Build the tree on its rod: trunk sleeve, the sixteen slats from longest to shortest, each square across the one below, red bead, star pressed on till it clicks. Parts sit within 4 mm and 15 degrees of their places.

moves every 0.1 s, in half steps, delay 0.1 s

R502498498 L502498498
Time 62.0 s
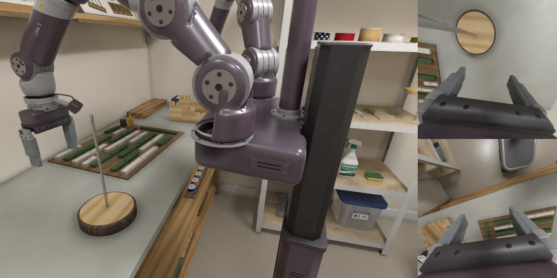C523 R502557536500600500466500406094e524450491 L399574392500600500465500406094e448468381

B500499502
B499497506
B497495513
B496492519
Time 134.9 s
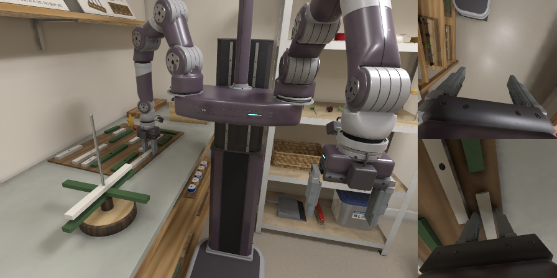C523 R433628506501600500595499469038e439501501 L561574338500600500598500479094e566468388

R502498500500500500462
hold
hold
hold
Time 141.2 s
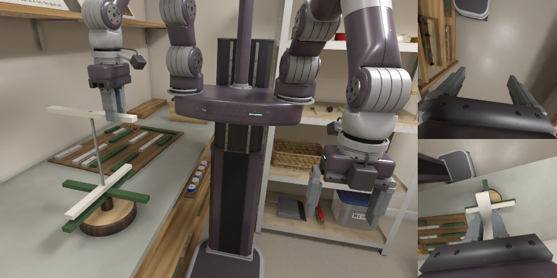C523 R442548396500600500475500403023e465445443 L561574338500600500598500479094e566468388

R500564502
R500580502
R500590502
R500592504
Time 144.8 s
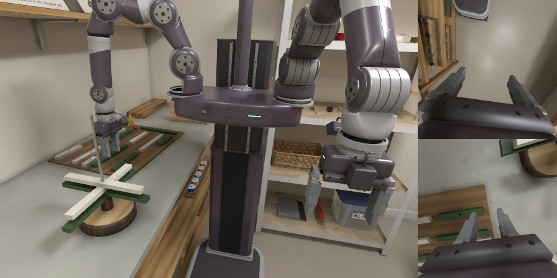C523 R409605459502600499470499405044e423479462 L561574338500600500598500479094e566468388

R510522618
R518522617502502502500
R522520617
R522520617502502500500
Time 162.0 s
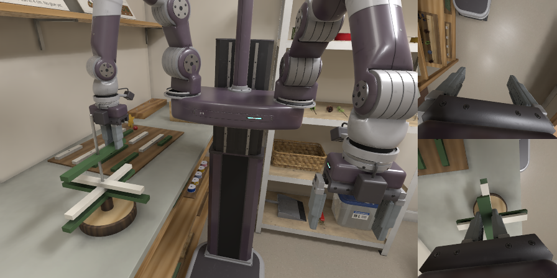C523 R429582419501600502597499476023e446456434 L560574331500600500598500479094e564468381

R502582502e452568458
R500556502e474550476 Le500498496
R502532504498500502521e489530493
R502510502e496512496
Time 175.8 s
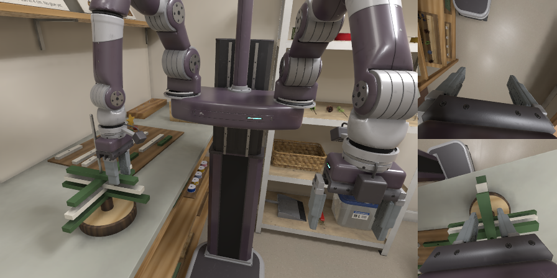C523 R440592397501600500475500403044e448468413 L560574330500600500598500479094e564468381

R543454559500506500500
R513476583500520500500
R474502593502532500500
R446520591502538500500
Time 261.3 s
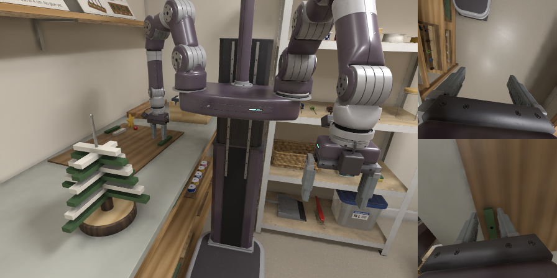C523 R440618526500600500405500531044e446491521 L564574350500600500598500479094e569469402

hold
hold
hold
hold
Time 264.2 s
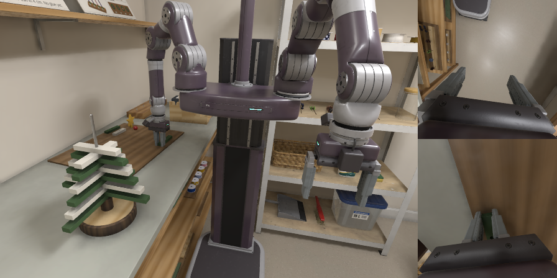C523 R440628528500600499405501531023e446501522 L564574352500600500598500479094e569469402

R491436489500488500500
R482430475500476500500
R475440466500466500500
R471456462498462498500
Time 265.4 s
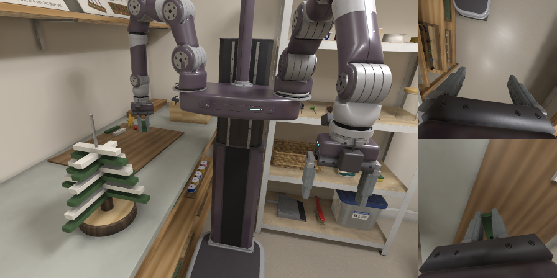C523 R426601510500600500406500467023e437475505 L564574352500600500598500479094e569468402

R471464462498460500500
R471464462500460500500
R473464462500460500500
R473464460498460500500
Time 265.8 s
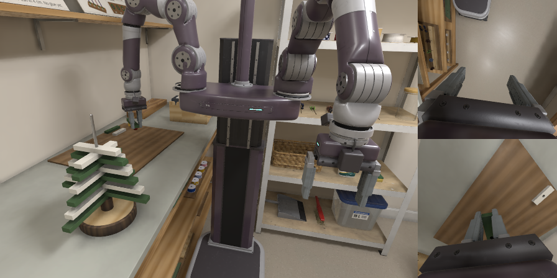C523 R420594502501600500418500442023e437469497 L564574352500600500598500479094e569468402

R477466460498460498500
R478466460498460500500
R480464460498460500500
R482464457498460500500
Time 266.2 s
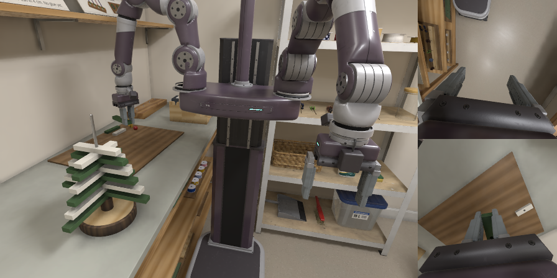C523 R415587494501600500438501422023e439464490 L564574351500600500598500479094e569468402

R486466457500460500500
R488466457500460500500
R490466457498460498500
R492466456498460498500
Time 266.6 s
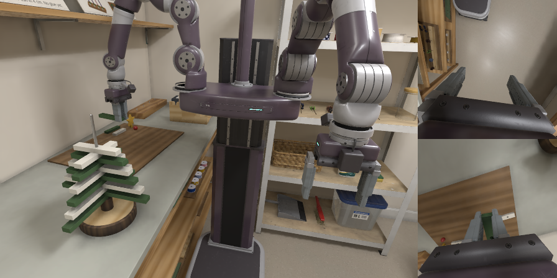C523 R411580485501600501463501407023e442460484 L564574351500600500598500479094e569468402

R494466454498460500500
R496468454498462500500
R500468454498462500500
R500468454498460500500
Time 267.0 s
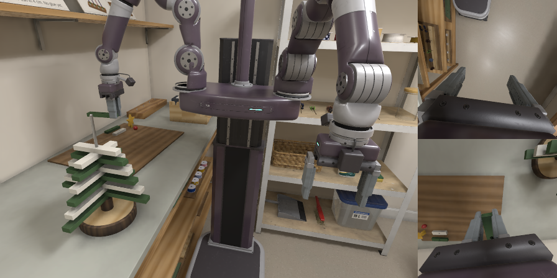C523 R410573476501600500490500400023e446457479 L564574351500600500598500479094e569468402

R502466452500460500500
R504468451500460498500
R506468451498460500500
R508468451498460500500
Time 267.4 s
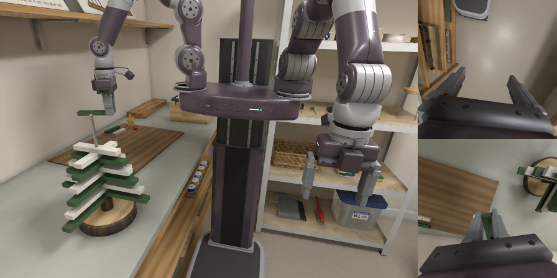C523 R410567465501600501519501402023e450454475 L564574351500600500598500479094e569468402

R510466451498460500500
R508468451498460498500
R508468451498460498500
R508468451500462500500
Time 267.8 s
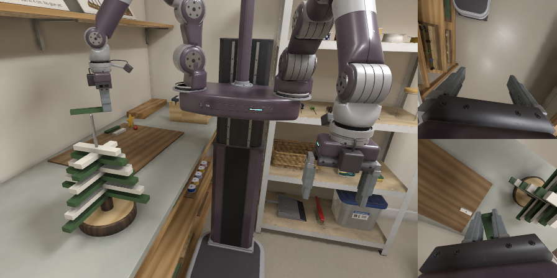C523 R411560455501600501546500411023e454451472 L564574351500600500598500479094e569468402

R508468449500462500500
R508468449498460498500
R508468449498460498500
R508468447498460500500
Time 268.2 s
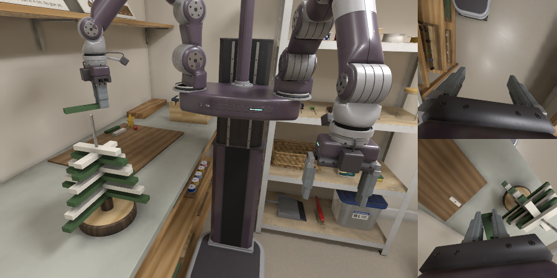C523 R413554444501600501569500428023e457450469 L564574351500600500598500479094e569468402

R507470445500462500500
R507468441500462500500
R505470439498462500500
R503472440498464498500
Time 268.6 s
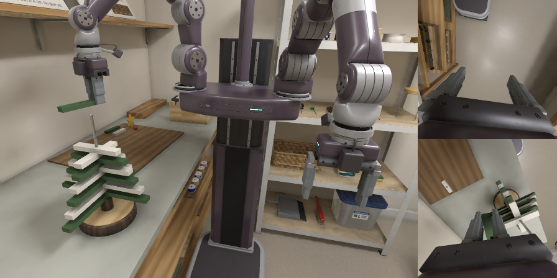C523 R414548433501600502586500450023e458449465 L564574351500600500598500479094e569468402

R501476442498470498500
R499480442498476500500
R498488450498482500500
R497492460498490500500
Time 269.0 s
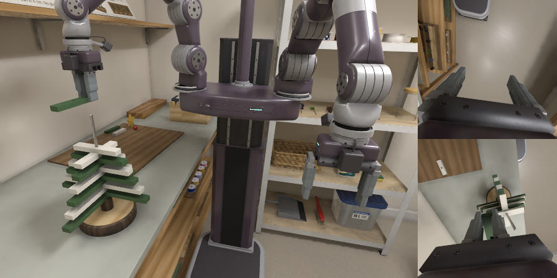C523 R414543420501600502596499470023e457450460 L564574351500600500598500479094e569468402

R498496474e490500481 Le500504498
R499498486500498500500e493498489
R500498496e496500494
Re498502498
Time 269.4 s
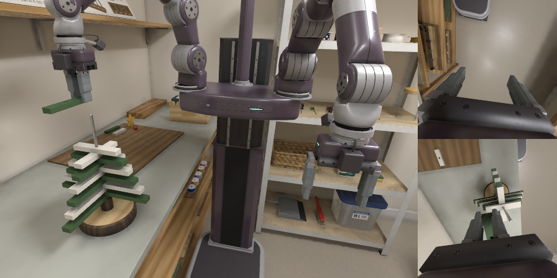C523 R413542413501600501597499475023e455451456 L564574351500600500598500479094e569468402

hold
hold
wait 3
R502496504
hold
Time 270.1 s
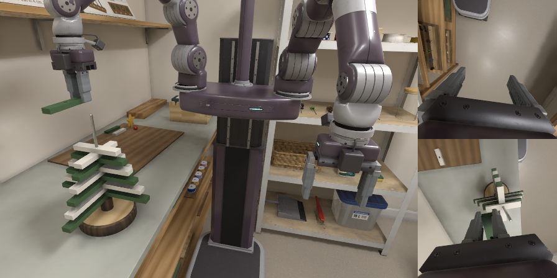C523 R413542413501600501597499476023e455451456 L564574351500600500598500479094e569469402

hold
hold
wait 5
R514500503
R528502504498500502500
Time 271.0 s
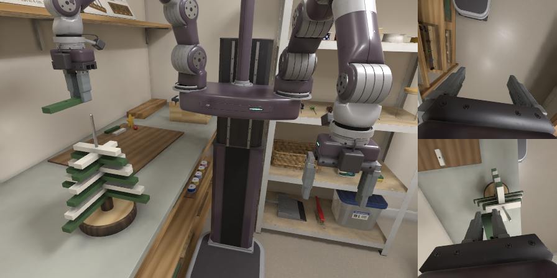C523 R413542413501600501597499475023e455451456 L564574351500600500598500479094e569468402

R547504504
R556506503
R554508503
R544508502
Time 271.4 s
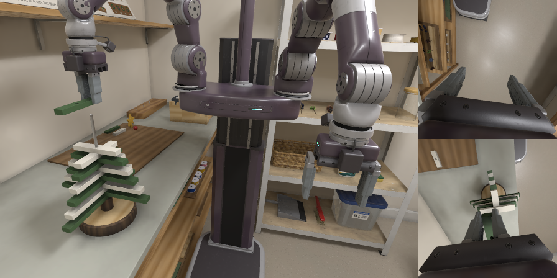C523 R421543413500600501597500475023e460449458 L564574351500600500598500479094e569468402

R526508502
R512508503
hold
R500500502
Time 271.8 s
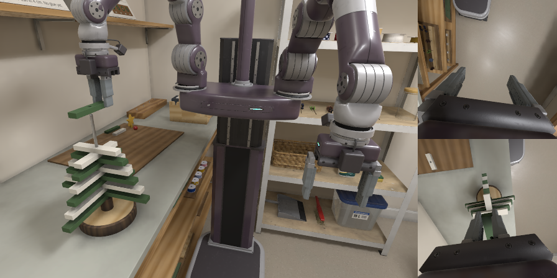C523 R428545414500600501597500476023e463448458 L564574351500600500598500479094e569469402

hold
hold
R500506502
R500512502
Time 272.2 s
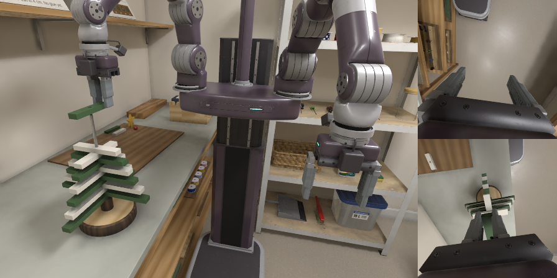C523 R428545414500600501597500476023e463448458 L564574351500600500598500479094e569469402

R500514502
R502510502
hold
hold
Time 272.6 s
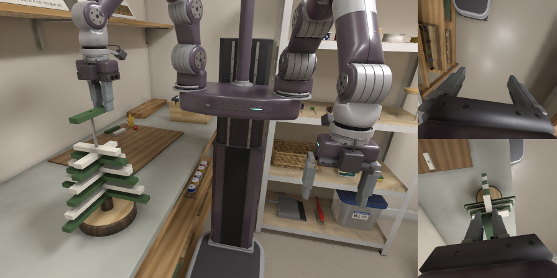C523 R428548414500600501597500475023e462449457 L564574351500600500598500479094e569469402

R500498504
hold
R500502502
R500516502
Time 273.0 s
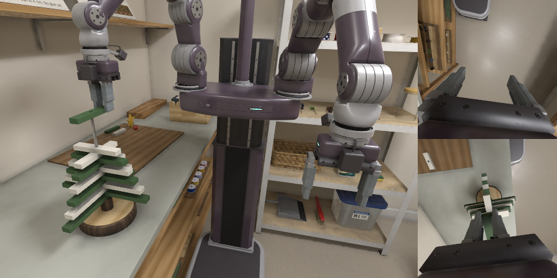C523 R428548414500600501597500476023e462449457 L564574351500600500598500479094e569469402

R500534502
R500558502
R500574502
R500574502
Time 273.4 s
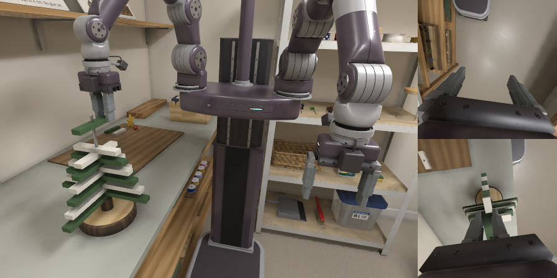C523 R428558414501600501597500476023e459452454 L564574351500600500598500479094e569469402

R500562502
R500540502
R502522502498500502521
R502508502
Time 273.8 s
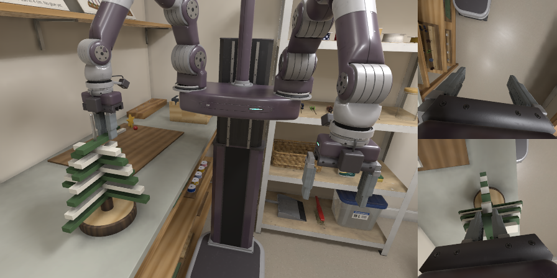C523 R428569414501600501597500476023e455458448 L564574351500600500598500479094e569468402

hold
hold
R500496504
R503482516
R505470532
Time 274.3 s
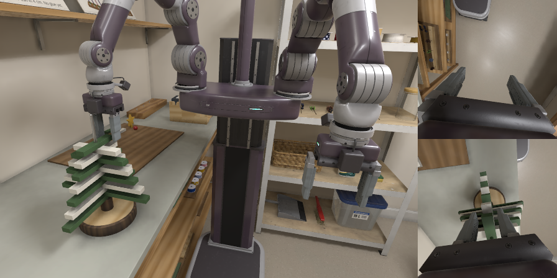C523 R428570414500600500597500476044e455458448 L564574351500600500598500479094e569468402

R491476559500502500500
R473492581
R458510594502502500500
R448522595502502502500
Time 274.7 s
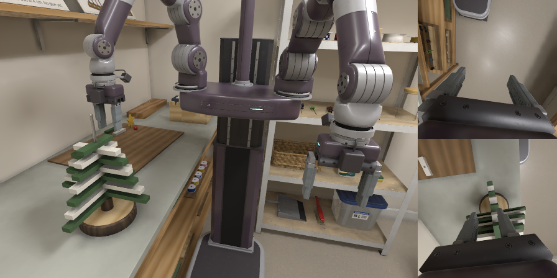C523 R424566427500600500597500475044e456454456 L564574352500600500598500479094e569468402

R444528595
R444530597502504502500
R446530597502504504500
R446530597
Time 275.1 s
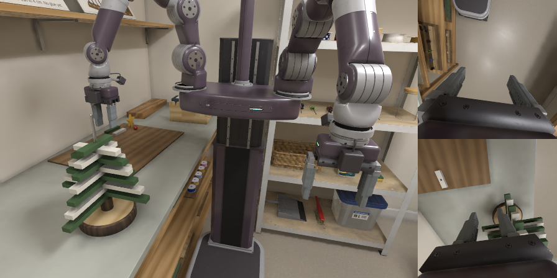C523 R413572446500600500596500473044e448456463 L564574351500600500598500479094e569469402

R446528597502502504500
R446528597
R444528599504504504500
R446528597
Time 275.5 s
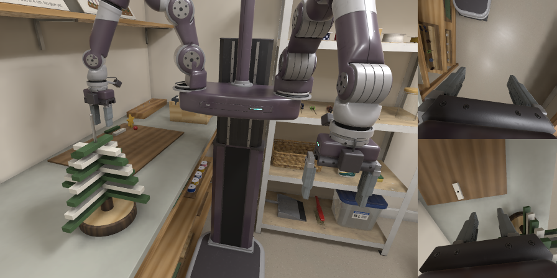C523 R401578465499600500596501472044e438460472 L564574352500600500598500479094e569469402

R446528597
R446530597502502504500
R446530599502504504500
R446528599
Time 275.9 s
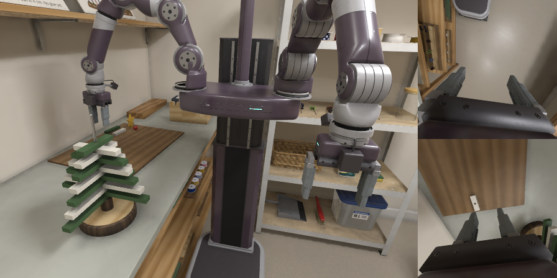C523 R390585484497600501595503470044e429467482 L564574351500600500598500479094e569469402

R446528597502502504500
R446528597502502504500
R446528597502504504500
R448528597
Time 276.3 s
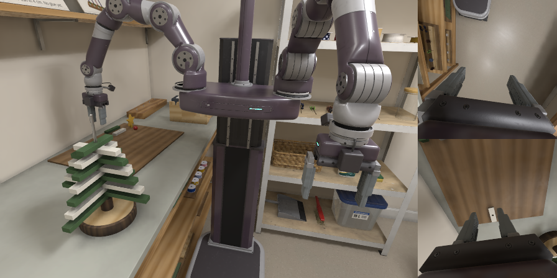C523 R378591504496600501595504468044e422476494 L564574352500600500598500479094e569469402

R448528595502502502500
R446528597502502504500
R450526591502504504500
R453524584
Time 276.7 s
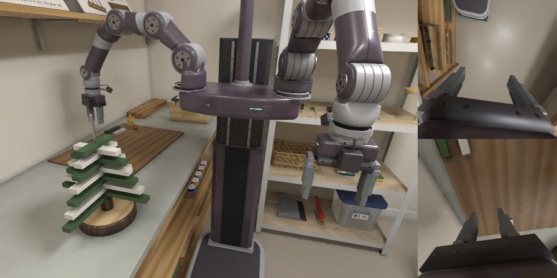C523 R367597523496600501594505466044e416488505 L564574352500600500598500479094e569469402

R460522574
R467518561502502504500
R474514548
R481510536
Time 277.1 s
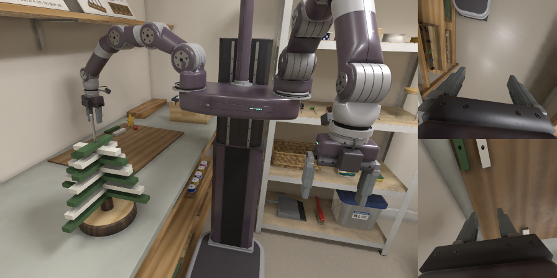C523 R358601537495600502593505464044e412501513 L564573352500600500598500479094e569469402

R488506525
R493502515
hold
R500500502
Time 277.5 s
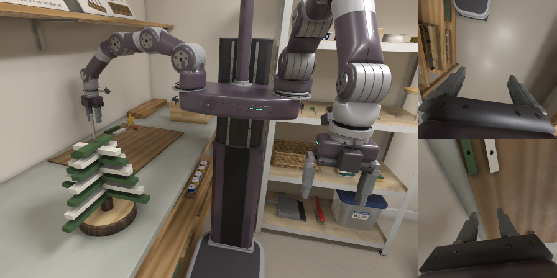C523 R356603542494600502593506464044e412507516 L564573352500600500598500479094e569469402

hold
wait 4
R504498498
hold
hold
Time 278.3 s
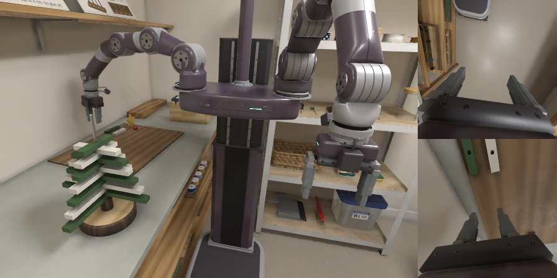C523 R356603541494600502593506464044e412507516 L564573352500600500598500479094e569469402

hold
B496500500
B486500500
B471500501
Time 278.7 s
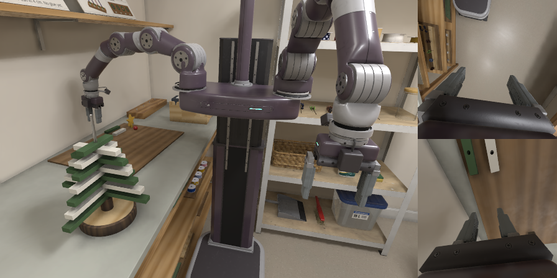C523 R356603542494600503593506464044e412507516 L564574352500600500598500479094e569469403

B457500501
R505498514 B446500501
B439500501
R502498502500500500500 B439500501
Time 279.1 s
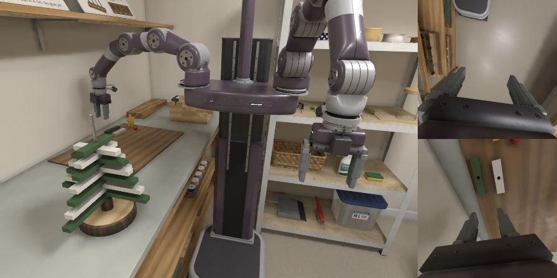C523 R360603560494600502593506465044e415508532 L569573371500600499598500479094e573468419

B442501501
B451501501
B463500500
B478500500
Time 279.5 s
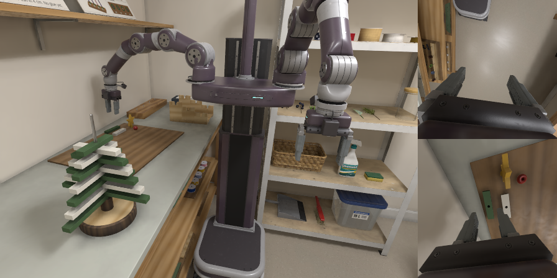C523 R365603582494600502593506465044e420507554 L574573394500600499598500480094e578469442

hold
R499498492
hold
hold
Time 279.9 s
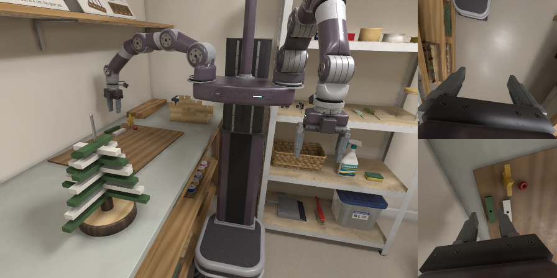C523 R365603585494600503593506465044e421507560 L575574396500600500598500480094e579469447

hold
hold
hold
hold
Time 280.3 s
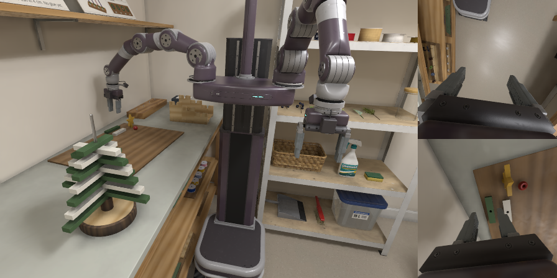C523 R365603586494600502593506465044e421507560 L575573397500600499598500480094e579469447

hold
hold
hold
hold
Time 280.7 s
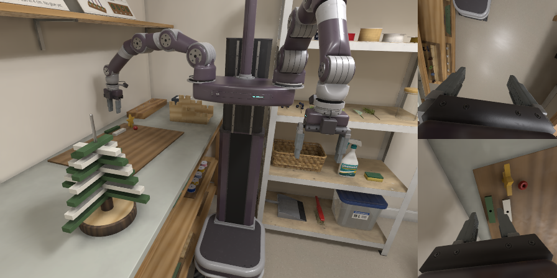C523 R365603585494600503593506465044e421507560 L575574396500600500598500480094e579469447

hold
hold
hold
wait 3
R502520502
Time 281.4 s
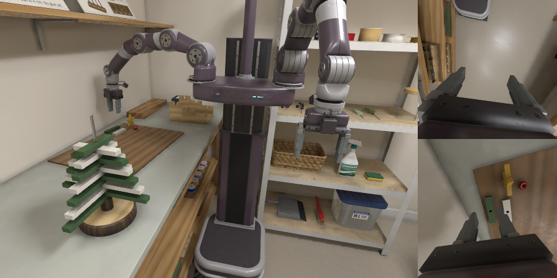C523 R365603585494600502593506465044e421507560 L575574397500600500598500480094e579469447

R502544504
R503568506
R503580506
R503582506
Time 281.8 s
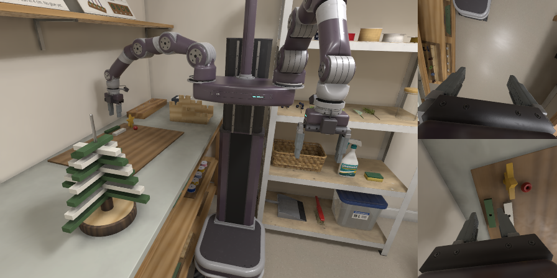C523 R365611586494600502593506465044e421515560 L575574397500600500598500480094e579469447

R502574504
R502552502
R502528502502500502500
R502510502
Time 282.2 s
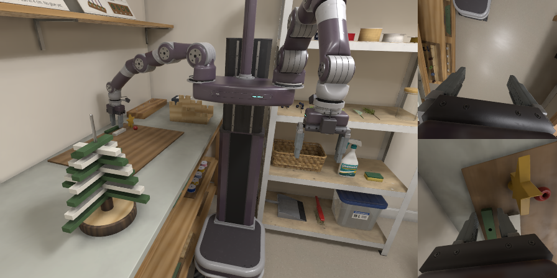C523 R366627586495600502593506465044e421531560 L575573397500600500598500480094e579469447

R502502500
hold
R502498500500500500460
R502498500500500500460
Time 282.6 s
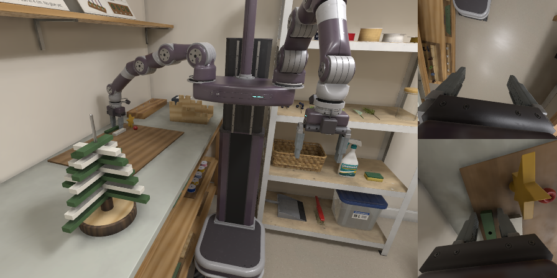C523 R365628586494600503593506465044e421533560 L575574397500600500598500480094e579469447

R502498500500500500468
hold
R502494502
R502476502
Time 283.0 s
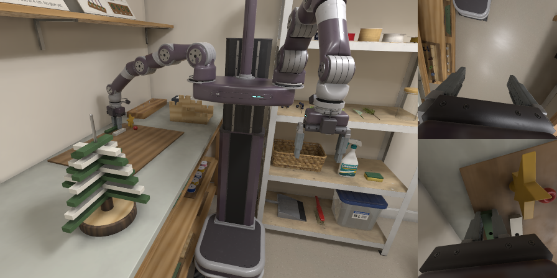C523 R365628586495600503593506465023e421533560 L575573397500600500598500480094e579469447

R504456498
R512434479500508500500
R522420456498514498500
R534422433498522498500
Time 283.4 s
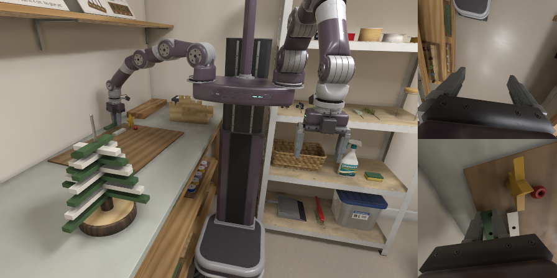C523 R366621585494600503593507463023e421522560 L575573397500600499598500480094e579469447

R543436418498526496500
R546444410498530496500
R545446410498530496500
R545444410498530498500
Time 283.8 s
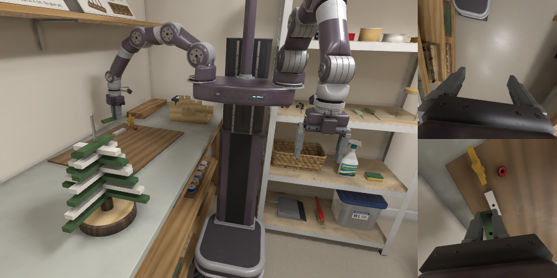C523 R374607570495600504585507447023e422499551 L575574397500600500598500480094e579469447

R546444410498530498500
R546444410496530496500
R545444410496528496500
R545444410496528496500
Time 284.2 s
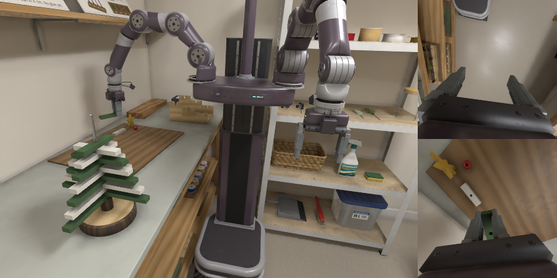C523 R383595551496600504571506430023e427483540 L575574396500600500598500480094e579469447

R546444410498530498500
R547446412498530498500
R546444410496530498500
R546446410496530496500
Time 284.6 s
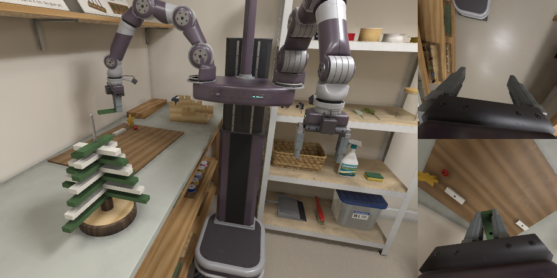C523 R392584532497600505555505417023e435471529 L575574396500600500598500480094e579469447

R546444410496530496500
R545444412496530498500
R545444412496528498500
R546444410496530498500
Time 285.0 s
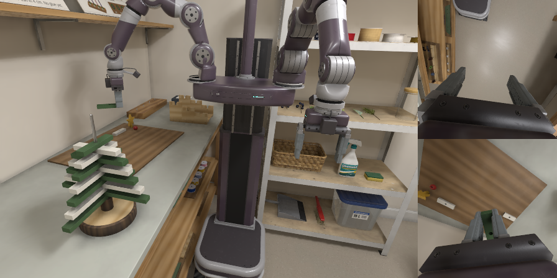C523 R401573514498600503536504407023e445461519 L575574396500600500598500480094e579469447

R546444410496530498500
R546444410498530496500
R545444410498530496500
R546444410496530498500
